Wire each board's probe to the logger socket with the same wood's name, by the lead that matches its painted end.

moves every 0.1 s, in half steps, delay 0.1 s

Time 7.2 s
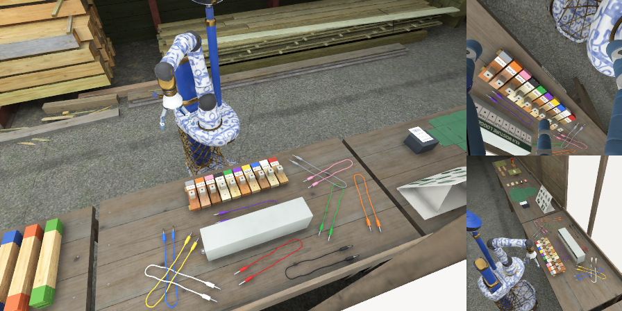C550 R426690468500600499579500562142t500418647i571541647m429541647e443635547

hold
R500494500
R500482500e500482500
R500466500e500464500
R500454500e500456500
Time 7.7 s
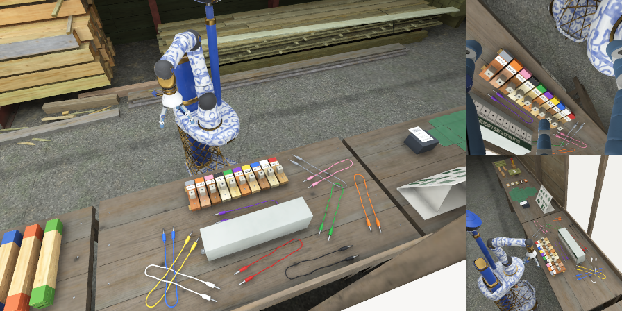C550 R427687468500600499579500562142t500418647i571541647m429541647e443634547

R500448500e501458498
R500454500e501460498
R500460500e500460500
R500462500e500460500
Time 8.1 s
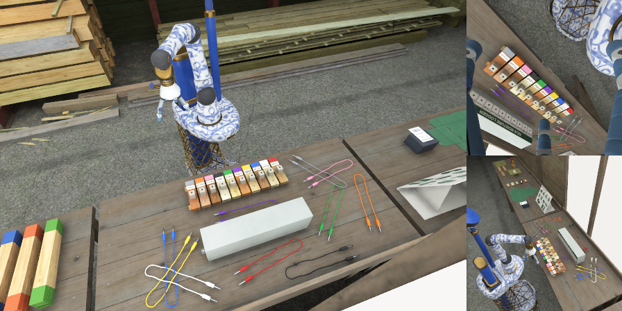C550 R427677468500600499579500562142t500418647i571541647m429541647e443625547

R500468500e500460500
R500484500e499470502
hold
hold
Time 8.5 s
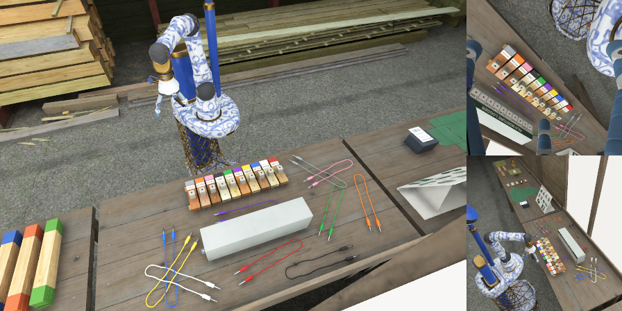C550 R427672468500600500579500562142t500418647i571541647m429541647e443616547

hold
hold
hold
B500500493
B500500478
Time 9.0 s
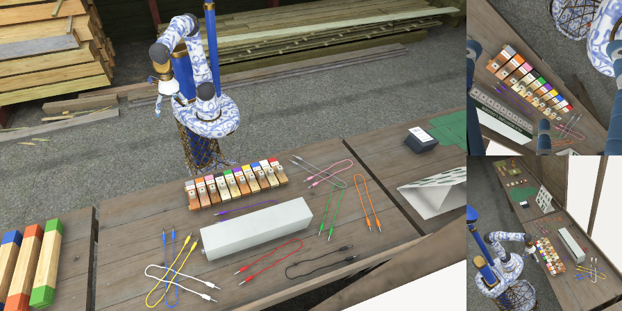C550 R426672468500600499579500561142t500418647i571541647m429541647e443616547

B500500462
B500500448
B500500439
B500500435
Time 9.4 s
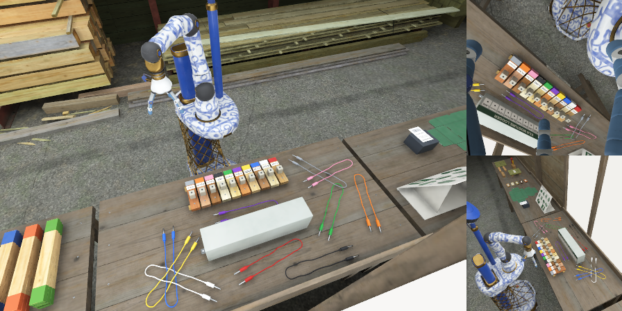C550 R416672471500600499586500551142t500418647i571541647m429541647e443616547

B500500437
B500500443
B500500455
B500500471
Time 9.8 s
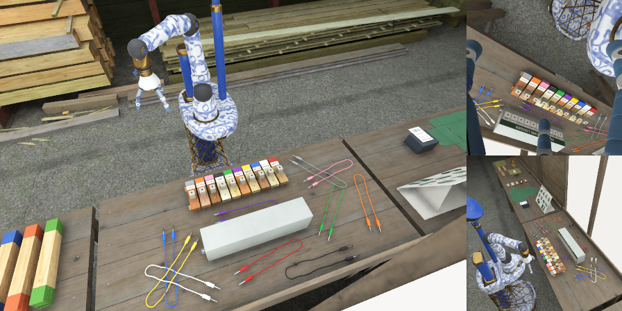C550 R402672477500600499594500534142t500418647i571541647m429541647e443616548

B500500488
hold
hold
Rt500504499i498499499m502499499 B500500500
Rt500509502i489494503m511494503
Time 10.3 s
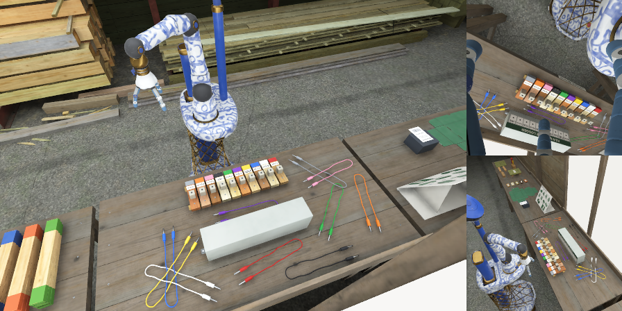C550 R400672479500600499595500531142t500418647i571541647m429541647e443616548

Rt500519505i478488506m522488506
Rt500521505i478488505m522488505
Ri478487503m522487503
Rt500509500i478487500m521487500
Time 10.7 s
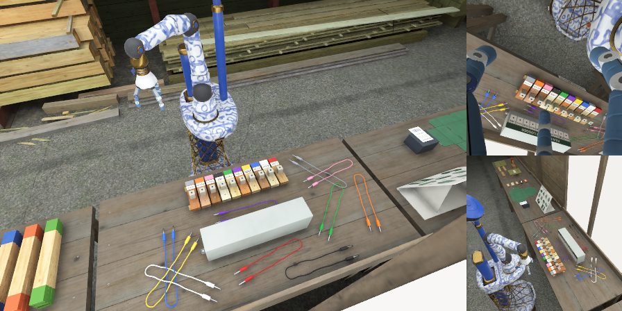C550 R400672479500600499595500531108t500436651i553531651m447531651e443616548

Rt500507499i479487498m521487498
Rt500507498i480488497m520488497
Rt500510498i482490497m518490497
Rt500512496i484491497m516491497
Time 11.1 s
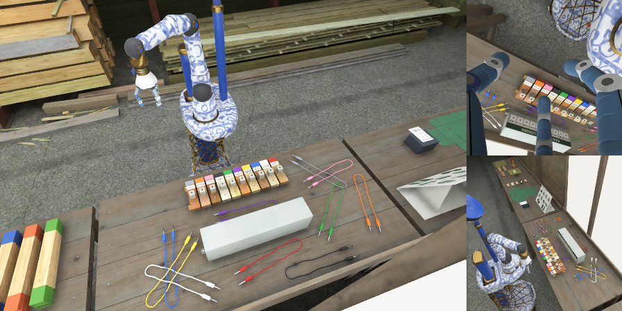C550 R400672479500600499595500531062t500448651i528516651m472516651e443616548

Rt500510497i487493497m513493497
hold
hold
R502504488501494504500
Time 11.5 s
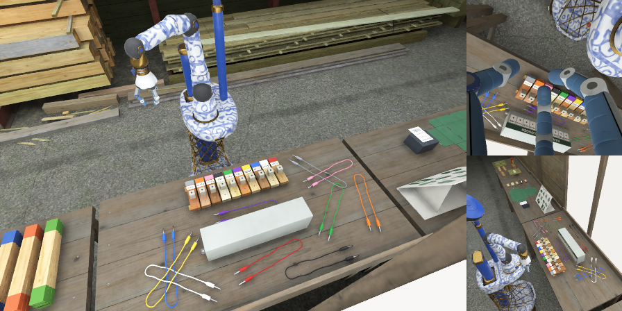C550 R400672479500600499595500531029t500460647i512507647m488507647e443616548

R506514460506482514500
R517528422513464527500
R533544383516444536500
R558564350518424543500
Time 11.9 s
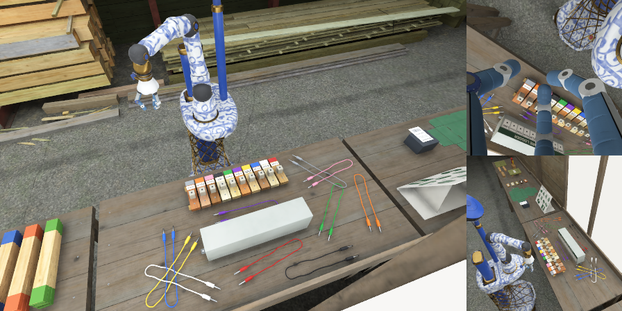C550 R401675470489599503589508545026t500461647i510506647m490506647e443615541

R591586331518406545500
R630606326519394541500e545518378
R665624341517388532500e550530383
R687638373516390522500e554538397
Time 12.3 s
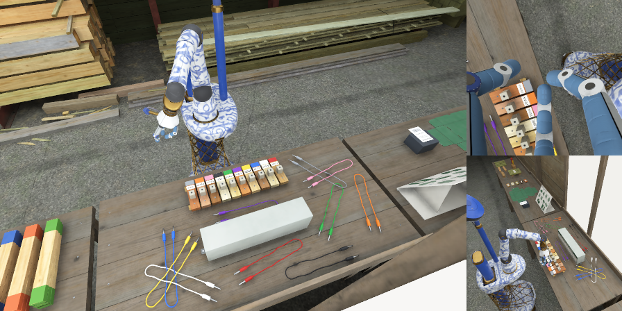C550 R420692435456590499537519591026t500461647i510506647m490506647e451617515

R691634414515400513500e555540416
R670616449513416506500e546536437
R630588477508438500500e534528458
R575552493505464497500
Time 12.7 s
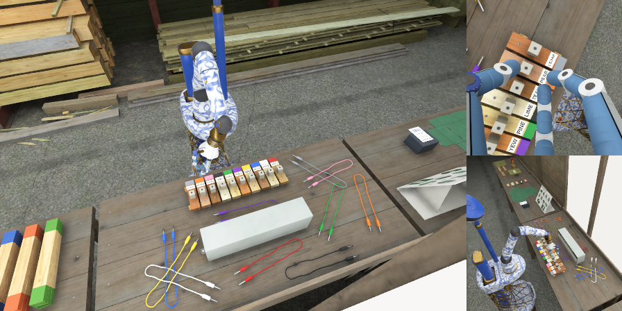C550 R459720414454585476465507593026t500461647i510506647m490506647e463626495

R530520499
hold
R500498500
hold
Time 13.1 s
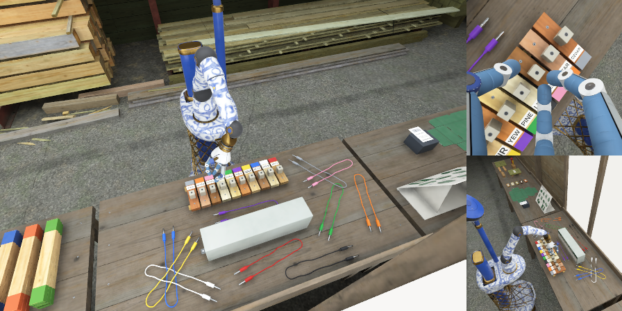C550 R469727413458586472450505587026t500461647i510506647m490506647e465628492

hold
R501502498
R507516485
R516532467
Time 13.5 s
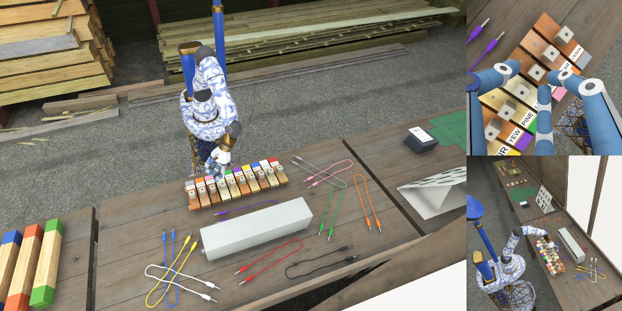C550 R469727413459587471450505587026t500461647i510506647m490506647e465628492

R524550449500498500500
R529562438
R533566433
R533568433
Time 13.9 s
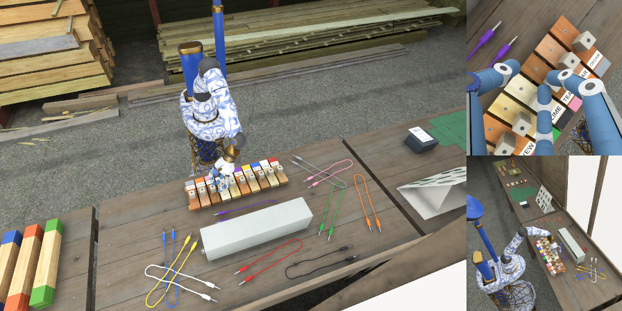C550 R474737403459587472450505587026t500461647i510506647m490506647e470637481

R531568432
R530566434
R524560442
R516552455
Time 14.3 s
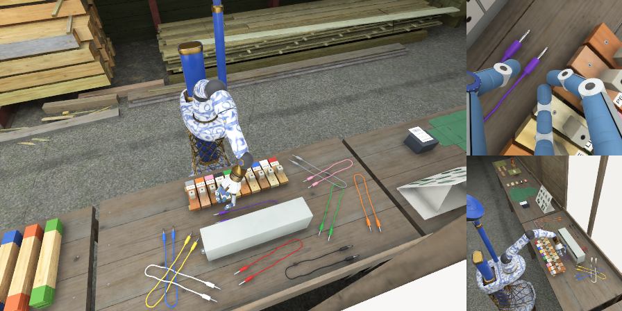C550 R481752388459587472450504587026t500461647i510506647m490506647e475655467

R508538467
R504526478
R502512488
hold
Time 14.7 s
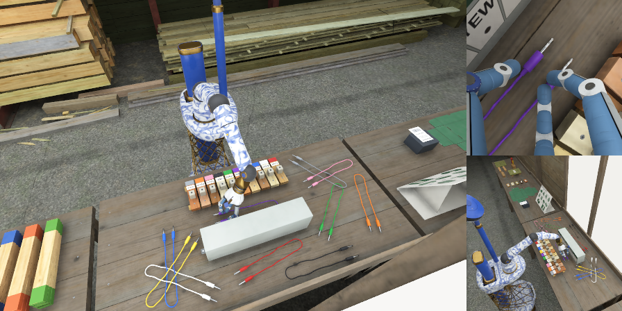C550 R483761381459587472450504587026t500461647i510506647m490506647e477667462

hold
hold
hold
R494516494500492500500
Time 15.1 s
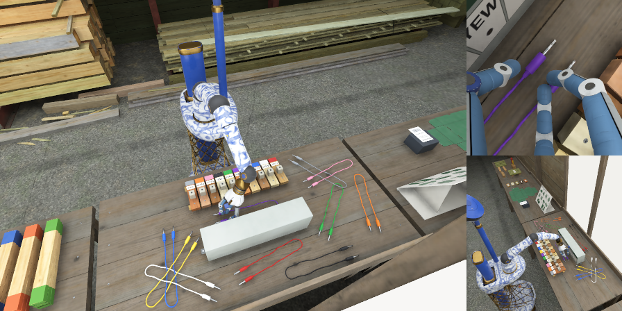C550 R483762380459587471450505586026t500461647i510506647m490506647e477667461

R489532488501484498500
R488536490501486498500
R492530493500490500500
R495520496
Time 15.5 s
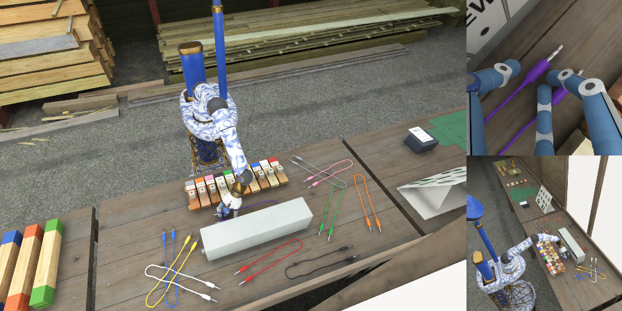C550 R481768378462587468442505582026t500461647i510506647m490506647e476669460

R496514499m498500501
R498512499m493501503
Rm488503505
Rm482505508
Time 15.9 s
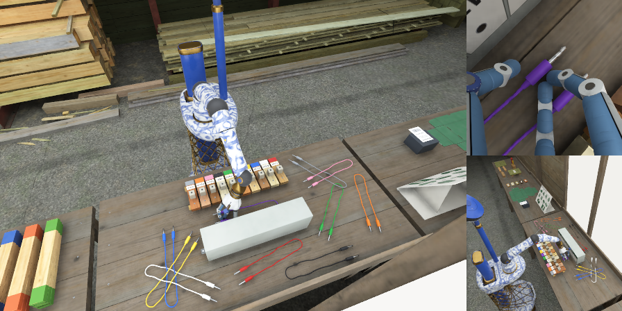C550 R481769378463587467441505581022t500461647i510506647m496504644e476670459

R498508499500498500500m478506508
Rm476506508
Rm476505508
Rm476505507
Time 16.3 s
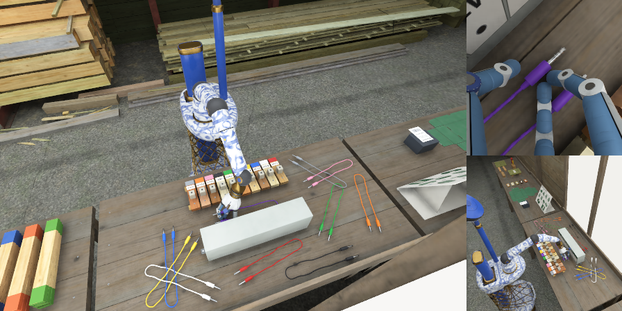C550 R481769377463587467440506580023t500461647i510506647m494504645e475670460

Rt500504500i497498500m500500502
Rt500505500i495497500m501500502
R501510498t500506500
R499506498500502500500t500506500i494497499m500499502
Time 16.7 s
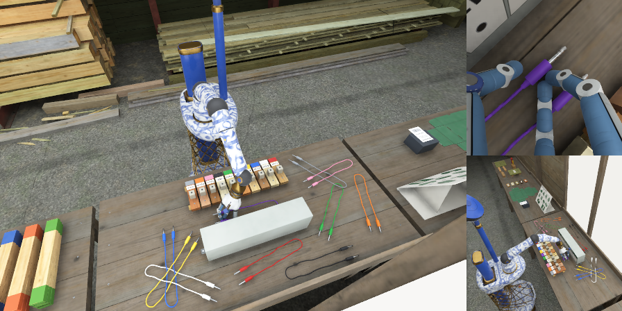C550 R481769378463587467440506580018t500464647i509505648m497503645e476670460

Rt500506500
Rt500506500
Rt500506500
Rt500507499
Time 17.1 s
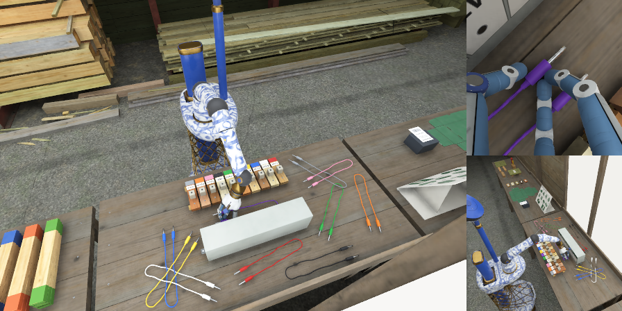C550 R481769377463587467441506580013t500469647i509504649m497502646e476670460

Rt500507499
Rt500507500
Rt500502499i494497497
Rt500509496i484492490m509495494
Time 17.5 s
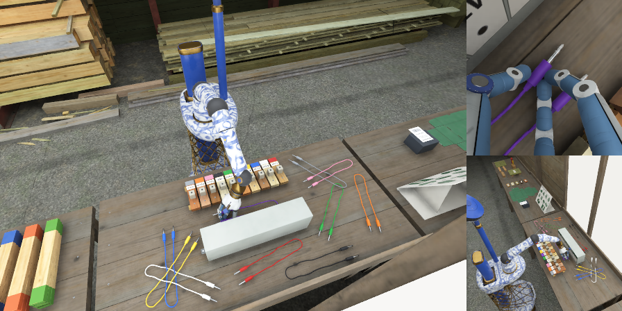C550 R481769377463587466441506580010t500474647i509504649m497502646e476670460

Rt500516493i476487483m517490487
Rt500520491i471485478m521488483
Rt500518492
R499506502
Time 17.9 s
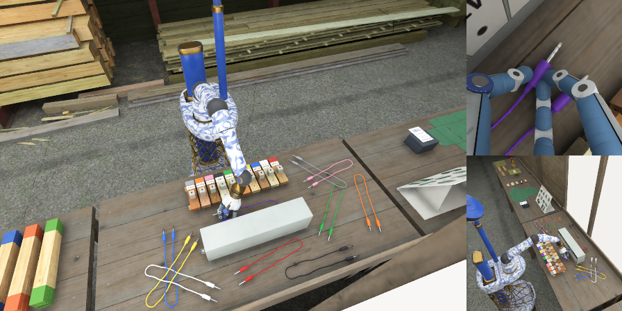C550 R481769377463587466441506581006t500476646i507502648m497500645e476670459

hold
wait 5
R506484506497502495500
R514464510494506486500
R519456512485512473500t500515493i475488482m518491486
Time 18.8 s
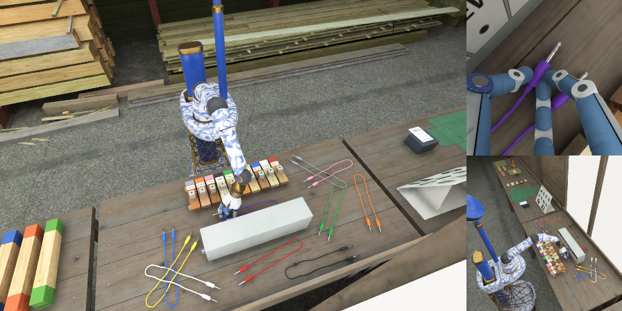C550 R482767378465587465442509581006t500477646i507502648m497500645e475669460

R525466514481518461500t500513495i478489485m516492489
R535474517480522454500t500512495i479490486m515493490
R548476521481522452500t500513495i478489485m516492489
R565472526483520451500
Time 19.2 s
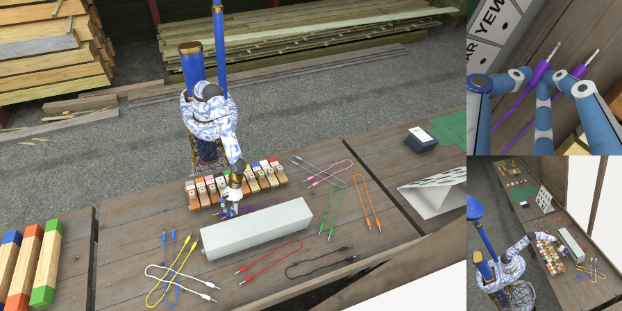C550 R489760381486589456461536585006t500476646i507502648m497500645e472656466

R578468532486520450500t500512495i479490486m515493490
R585464538490520451500t500514494i477489483m517491487
R582462546492520452500t500512495i479490486m515493490
R559460560495518448500
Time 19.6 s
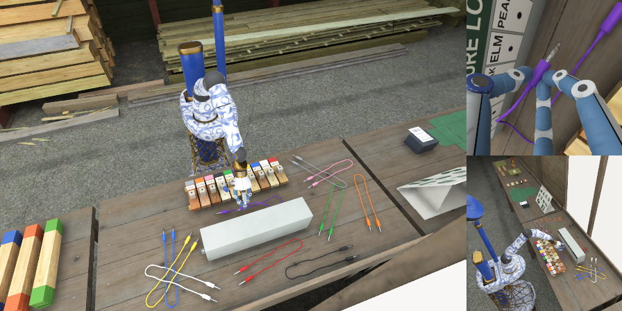C550 R507753388512584448491553584006t500476646i507502648m497500645e474646474

R532460572497516447500
R501460586501516450500t500514494i477489483m517491487
R479462596502514451500t500516493i474487481m519490485e437446544
R464464598505512449500t500518492i472486479m521489483e419454534
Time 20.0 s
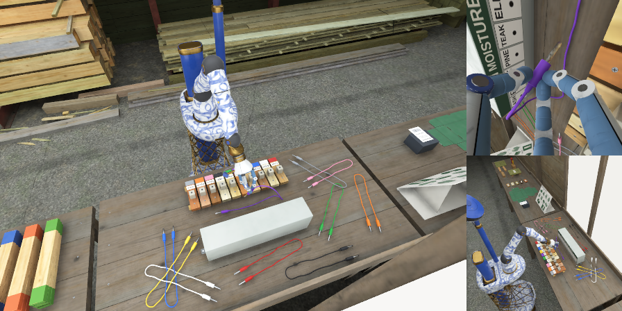C550 R513744405536574443523552582006t500476646i507502648m497500645e473635485

R458468592507512448500e420466528
R466476577510510447500
R473482563512506447500
R481496542511504455500
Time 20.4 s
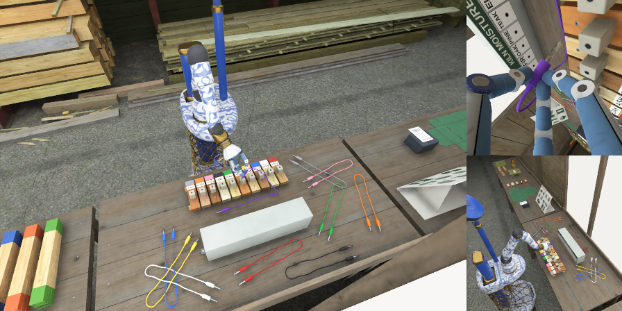C550 R505736425559557442550530581006t500477646i507502648m498500645e454627492

R488512526510502467500
R494524513506500481500
R496530507t500515494i475488482m518490487
R497520503t500512495i479490486m515493490
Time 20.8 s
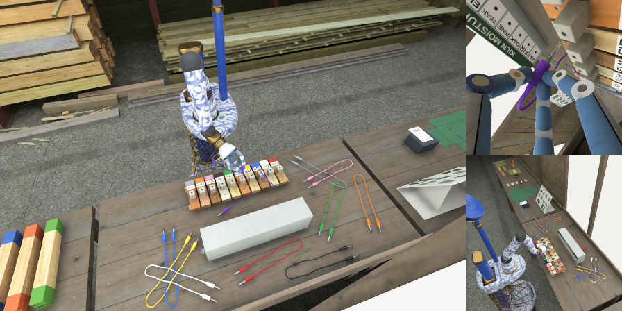C550 R503739429567549444555518582006t500477646i507502648m498500645e450630486

hold
Rt500512495
hold
R501500498
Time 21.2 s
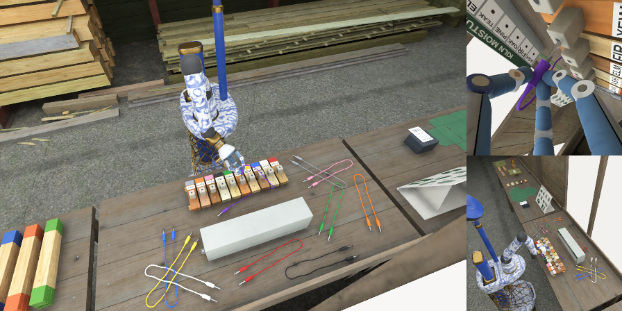C550 R503741429567549444555518582006t500477646i507502648m497501645e450632483

R503502497
R504504493502500499500
R504500493
R504498495502500499500
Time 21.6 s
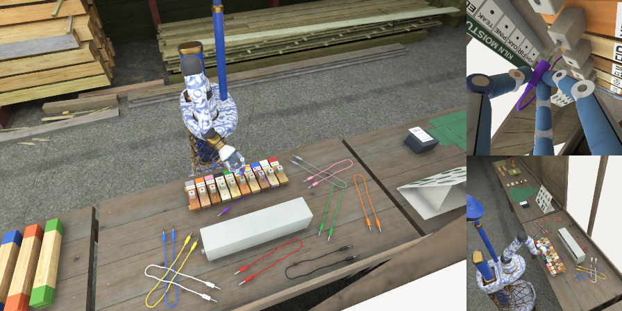C550 R504741428567549445555517582006t500477646i507502648m497501645e450633483

R503500497
R501506498
R500508500
R500508500
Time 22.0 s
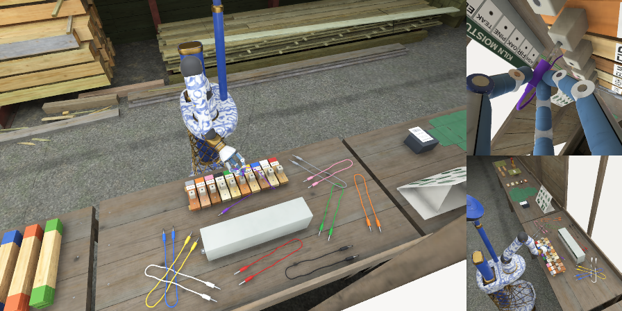C550 R504742428567550445555516582006t500477646i507502648m497501645e450633482

hold
hold
hold
R500508500
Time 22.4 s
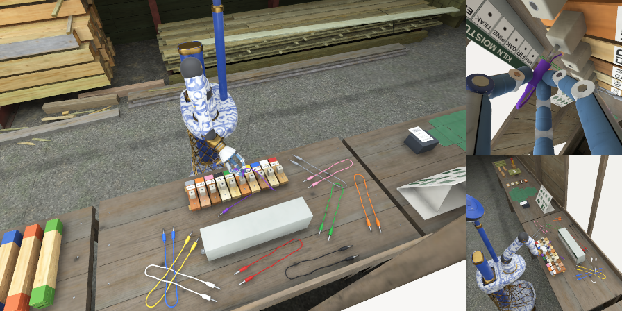C550 R504743428567549445555516582006t500477646i507502648m497501645e451634481

R500516500t500518491i472486477m522488482
R500520500t500521489i468484473m525486478
R499524502t500525487i465482468m529485473
R500526500t500527485i463481464m532483469
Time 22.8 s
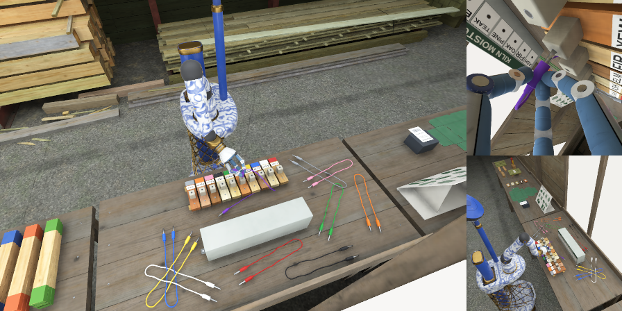C550 R504745428568549445555517582005t500477645i506501647m497500645e451636479

R502522499t500530482i461479458m534482464
R502526499i461480459
R502528499i462480459
hold
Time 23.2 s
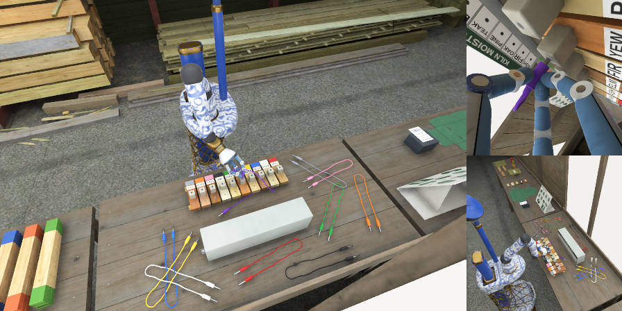C550 R503749428568548444555517582005t500477645i505501647m496499645e451638476

hold
hold
R505512497
hold
R502506499
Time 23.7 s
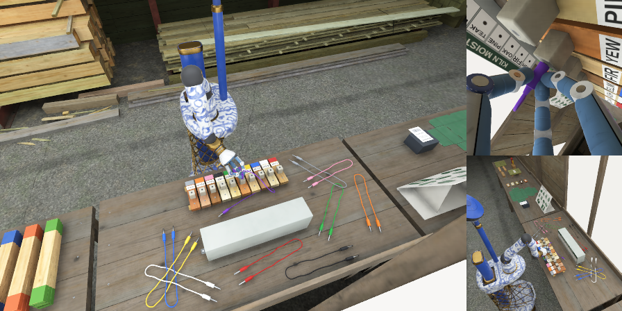C550 R503749428568549444555517582005t500478645i505501647m496499645e451640475

R502498499
R502498499
hold
hold
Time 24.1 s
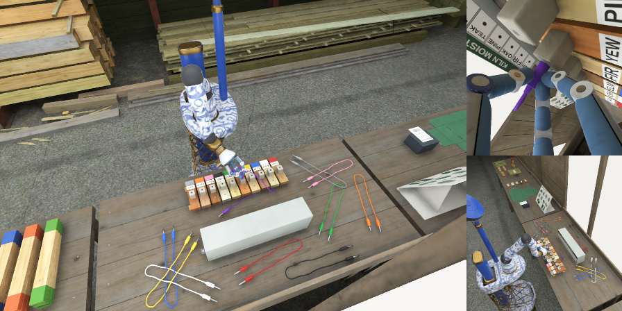C550 R503749428567549445555516582005t500478645i505501647m497500645e451639475

Rt500494499i491496492m505500497
Rt500483499i505504499m493506502
Rt500484498
Rt500481499i503504500
Rt500493501
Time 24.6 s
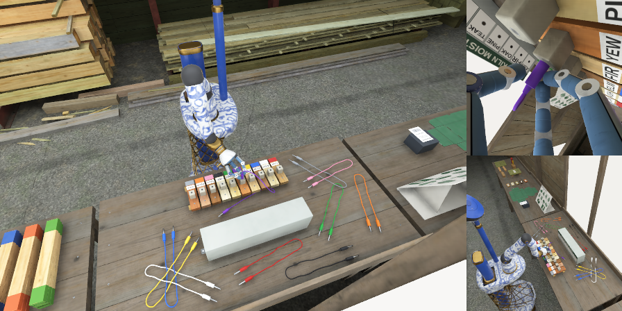C550 R504749428567549445555516582022t500462643i509504646m491504646e451639475

Rt500500503
hold
hold
hold
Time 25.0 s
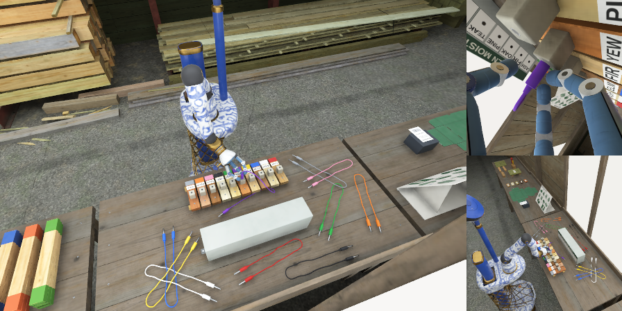C550 R504749428567549445555516582027t500459646i510506646m490505647e451639475

hold
R485480514
R470456524
R465426512
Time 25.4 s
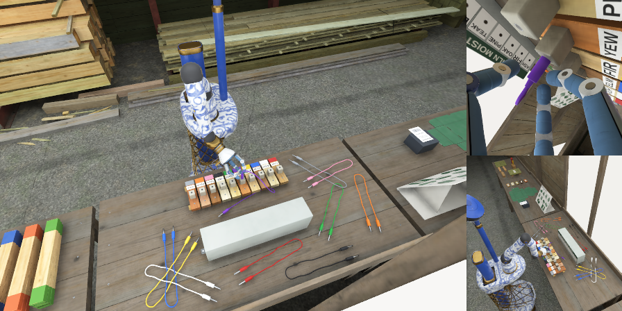C550 R502746430567550445555516582026t500460646i510506646m490505647e450637477

R471406493500500506500
R483412480499504531500
R492428472495508557500
R497446468496510568500
